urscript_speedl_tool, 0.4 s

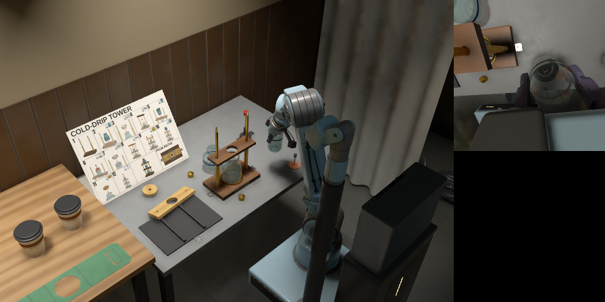R 165 1126 1455, -26 93 24, 67 0 74, 57. Base. Camera 1285, 0 63 78, 100 0 0

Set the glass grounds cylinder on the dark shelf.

speedl(in_tool([0.033, -0.143, -0.168, 0.02, 0.00, -0.06]), a=5)
rq_move(87)
set_base([0.000, 0.000, 0.000])
